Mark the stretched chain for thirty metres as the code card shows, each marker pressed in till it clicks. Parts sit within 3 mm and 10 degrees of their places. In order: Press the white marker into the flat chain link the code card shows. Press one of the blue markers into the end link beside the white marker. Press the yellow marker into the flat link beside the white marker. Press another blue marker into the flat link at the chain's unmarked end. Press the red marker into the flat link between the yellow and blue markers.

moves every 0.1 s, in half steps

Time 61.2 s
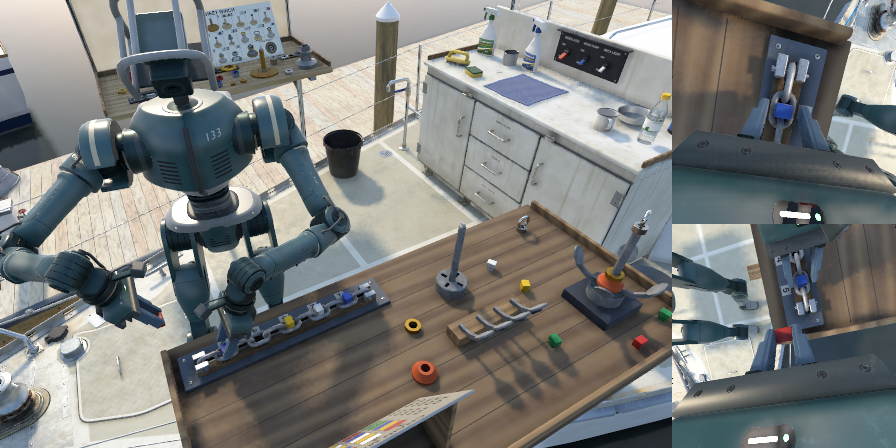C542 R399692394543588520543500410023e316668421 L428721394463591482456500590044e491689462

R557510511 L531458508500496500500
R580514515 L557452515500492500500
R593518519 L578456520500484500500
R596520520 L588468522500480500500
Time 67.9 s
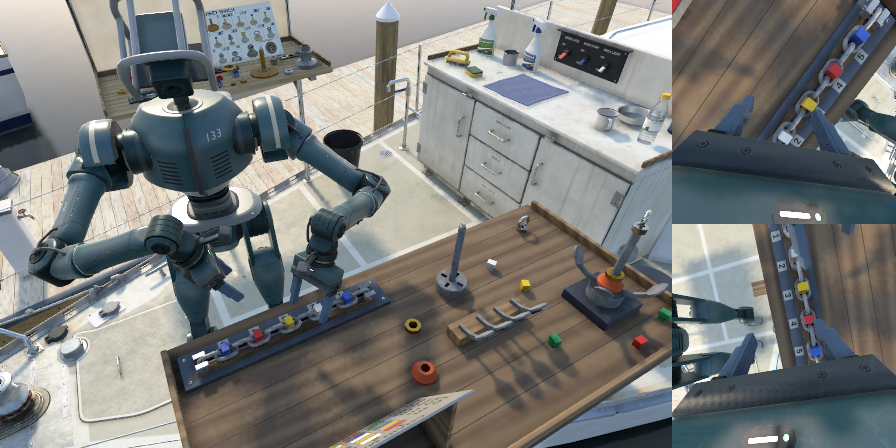C542 R436688413542588520543500410080e345668415 L477706406474591467422500563080e519682488

done
